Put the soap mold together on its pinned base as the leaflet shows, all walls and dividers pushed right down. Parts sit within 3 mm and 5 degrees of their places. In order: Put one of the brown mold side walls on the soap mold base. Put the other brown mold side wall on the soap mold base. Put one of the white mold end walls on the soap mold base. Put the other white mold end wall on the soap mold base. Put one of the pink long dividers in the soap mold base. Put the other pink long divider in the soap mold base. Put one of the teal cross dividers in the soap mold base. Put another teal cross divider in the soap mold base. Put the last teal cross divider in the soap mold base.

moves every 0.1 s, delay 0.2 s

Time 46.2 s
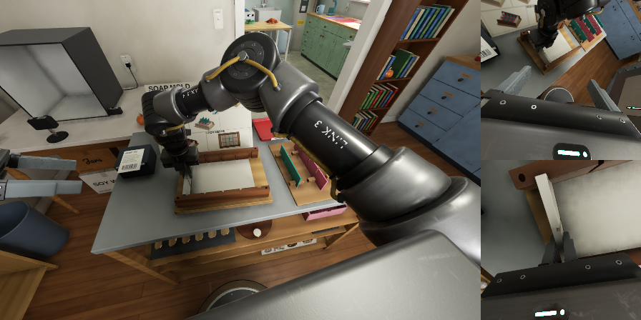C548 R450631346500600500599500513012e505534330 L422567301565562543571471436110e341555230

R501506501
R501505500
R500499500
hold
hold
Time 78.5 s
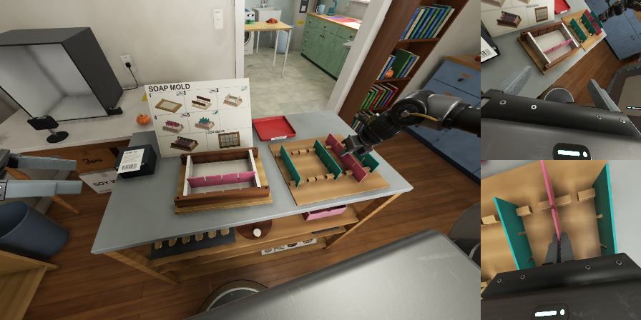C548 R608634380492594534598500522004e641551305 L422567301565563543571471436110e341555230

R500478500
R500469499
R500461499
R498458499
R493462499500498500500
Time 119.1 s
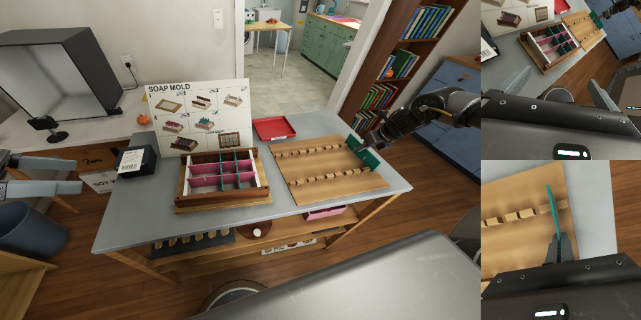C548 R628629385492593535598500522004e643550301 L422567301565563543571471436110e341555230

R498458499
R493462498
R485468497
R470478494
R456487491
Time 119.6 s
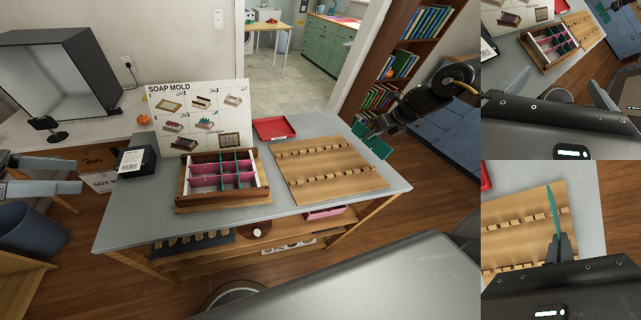C548 R625611385492593536598500522004e643546301 L422567301565563543571471436110e341556230

R443494488500501500500
R436497487
R432498486500501501500
R432498486
R431498486499501501500
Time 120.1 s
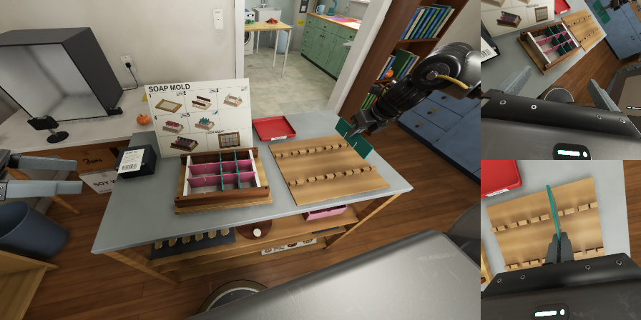C548 R601607379493593536598499521004e641544304 L422567301565563543571471436110e341556230

R431498486e467478535
R430498486e460471536
R431497486500501500500e455467535
R432498486e448471535
R432499486e441477535
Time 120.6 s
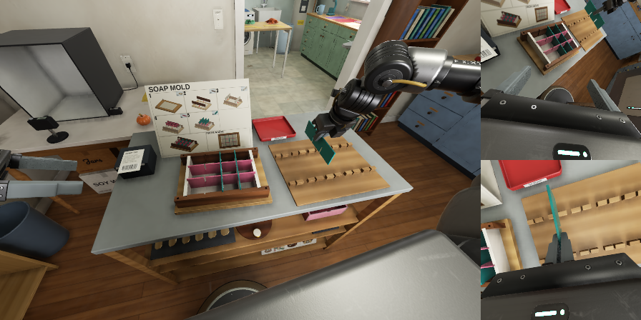C548 R566606372493593536598500519004e626534320 L422568301565563543571471436110e341556230

R432500486499501501500e437480532
R432500486e431473525
R432501485500501500500e427476521
R432501485e426484517
R432501485500501500500e427492513
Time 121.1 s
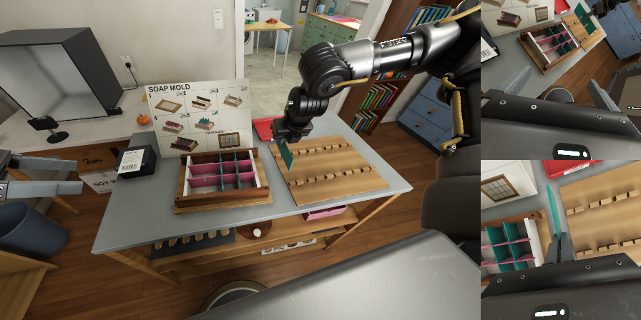C548 R531606365494593536599500517004e596521336 L422568301565563543571471436110e341556230

R432501486e427494507
R433502486500501501500e429497502
R432502486500501501500e430499497
R433502486e433502493
R435502487500501500500e436505489
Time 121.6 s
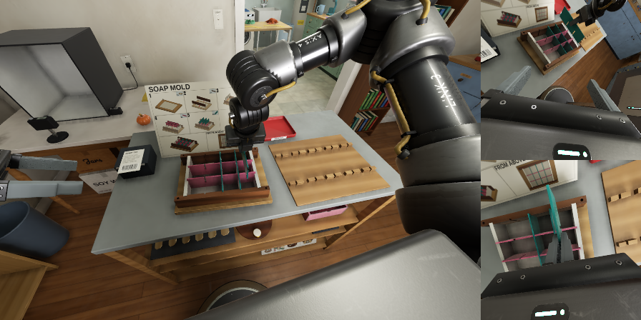C548 R497607357495593536599500515004e558515341 L422568301565563543571471436110e341556230

R444505488e444504486
R455509490e452500483
R470512494e467501487
R483512497
R494510499
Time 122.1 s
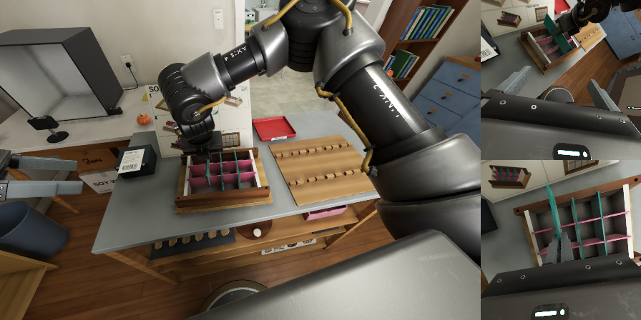C548 R469610351496593536599499514004e527517335 L423568301565562543571471436110e342556230

R500508500
R501505500
R501503500
hold
R500500500
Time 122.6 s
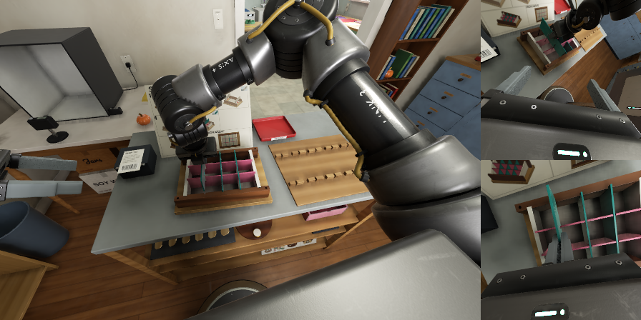C548 R466614351495593536599500514004e522519334 L422567301565563543571471436110e341556230

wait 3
R500500500
R500501501
R500502501
R500503501
R500504500
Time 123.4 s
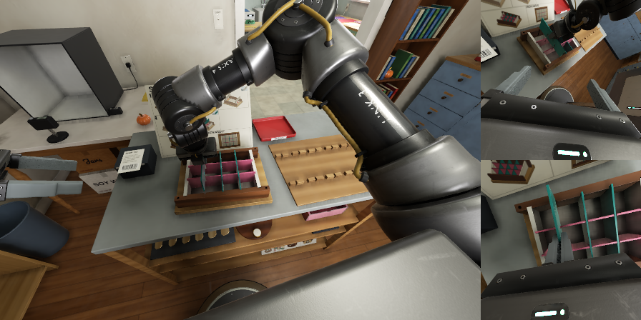C548 R466615351495593536599500514004e522520334 L422567301565562543571471436110e341556230

R500505500
R500505499
R500506500
R501506500
R501506500
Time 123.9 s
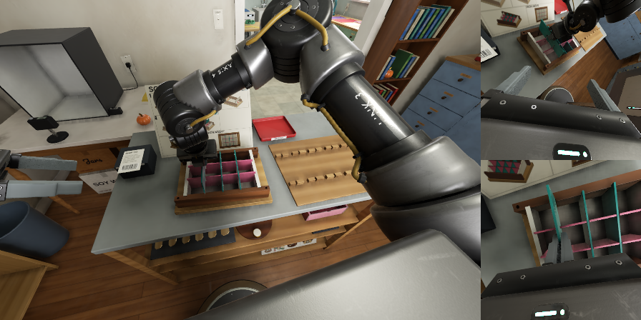C548 R466618351495593536599500514004e521522335 L422567301565562543571471436110e341556230

R500506500
R500507500500501500500
R500507501
R500506500
R500506500
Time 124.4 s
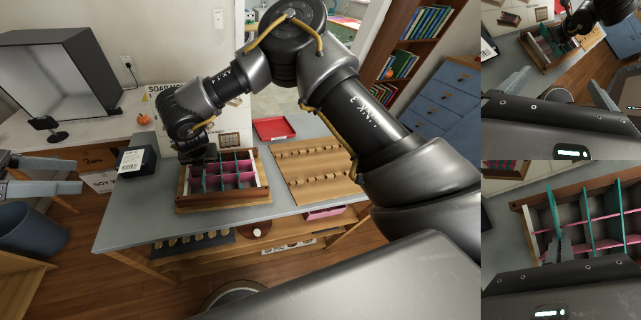C548 R466620351495593536599500514004e520523335 L422567301565562543571471436110e341556230

R500506500
R500506501
R500506501
R500506501
R500506500
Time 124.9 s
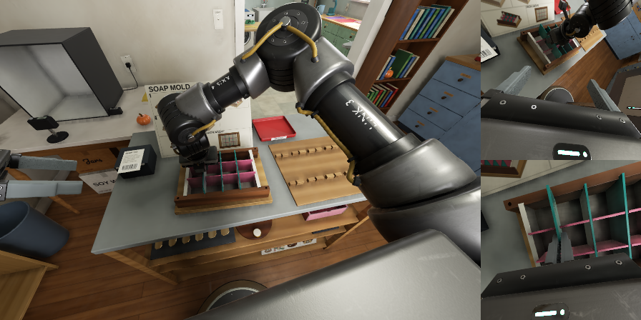C548 R466623351495593536599500514004e520526336 L422567301565562543571471436110e341556230

R500506501
R500506501
R500506501
R500506501
R500506501
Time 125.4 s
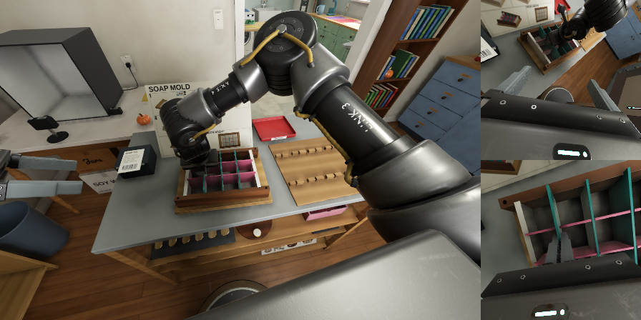C548 R466627351495593536599500513004e519528336 L422567301565562543571471436110e341556230

R500506501
R500507501
R500507501
R500507501
R500506501
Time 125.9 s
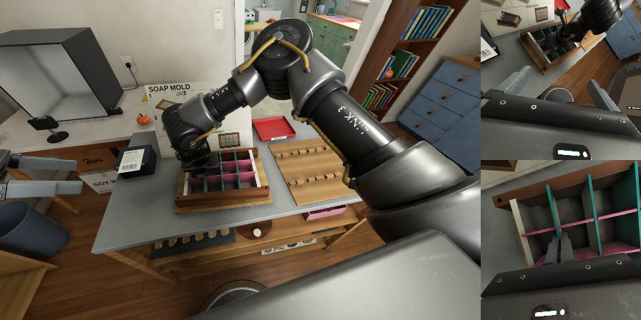C548 R466630351495593536599500514004e518531337 L422567301565562543571471436110e341556230

R500500500
hold
hold
hold
hold
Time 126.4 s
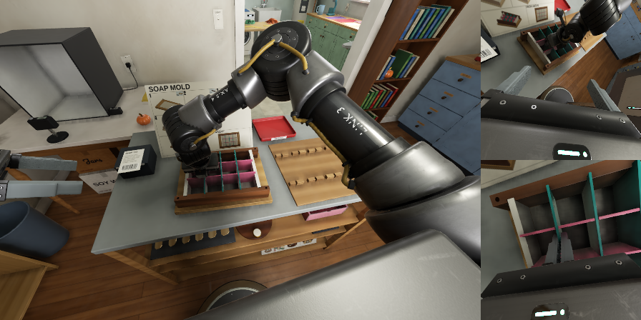C548 R466630351495593536599500514004e518531337 L422567301565563543571471436110e341556230

hold
R500500501500500500519
hold
hold
hold
hold
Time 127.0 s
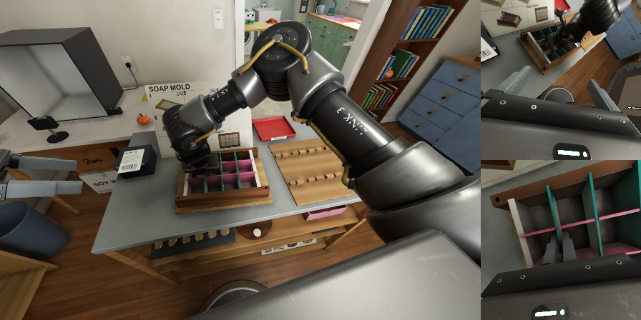C548 R466630351495593536599500514016e518531337 L422567301565562543571471436110e341556230

hold
R500499499
R500494500
R500488500
R501477500
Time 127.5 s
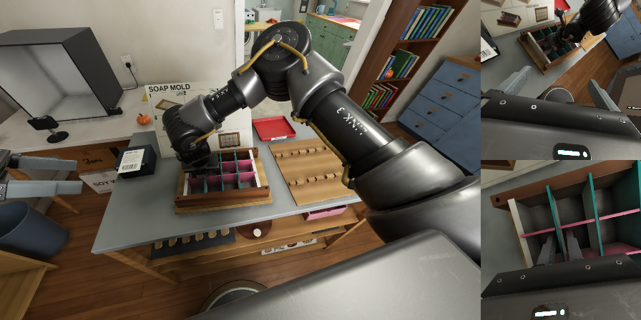C548 R466630351495593536599500513023e518531337 L422567301565562543571471436110e341556230

R501468499
R503461500
R508461500500500500540
R519465502500500500540
R531471504500500500540e532475501
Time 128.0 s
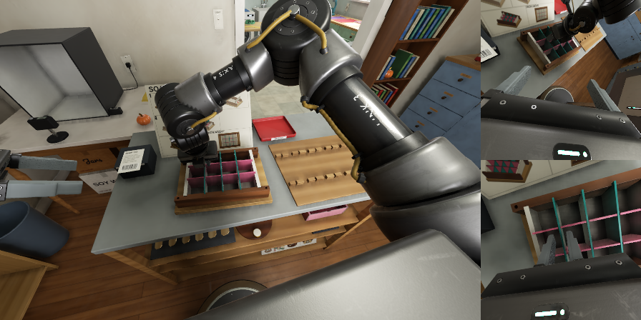C548 R466616351495593536599500514023e521523336 L422567301565562543571471436110e341556230

R546477506500500500540e544477504
R554481507500500500528
R554484507
R547486506
R533491504
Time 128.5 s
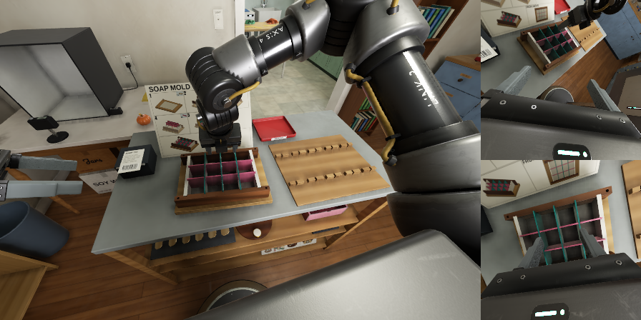C548 R489602354494593537599501514070e546510337 L422567301565562543571471436110e341556230

R520494502
R508498501
R502499501
hold
hold
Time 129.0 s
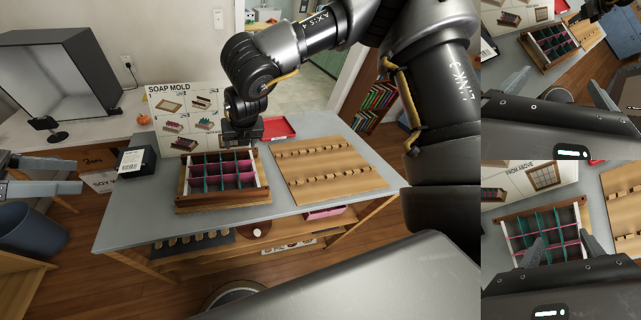C548 R498599356495593537599500514070e556508337 L422567301565562543571471436110e341556230

hold
hold
hold
hold
hold
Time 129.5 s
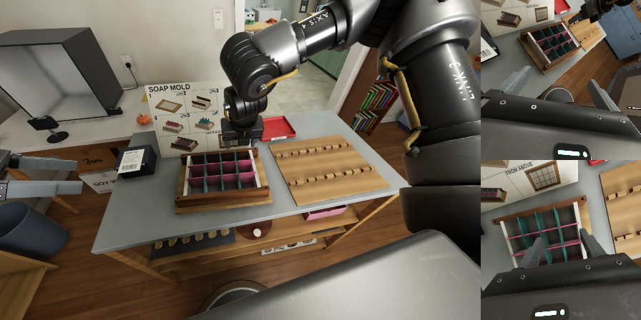C548 R498599356495593536599500514070e556508337 L422567301565562543571471436110e341556230

hold
hold
hold
hold
hold
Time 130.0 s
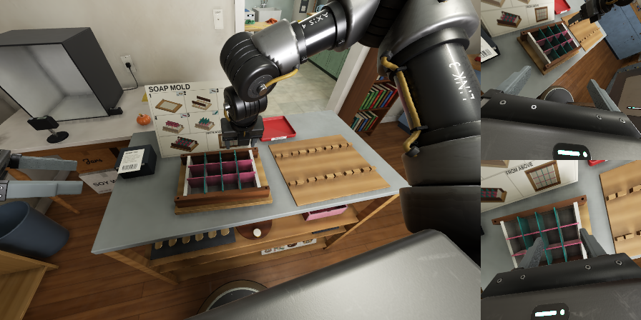C548 R498599356495593536599500514070e556508337 L422567301565562543571471436110e341556230

done
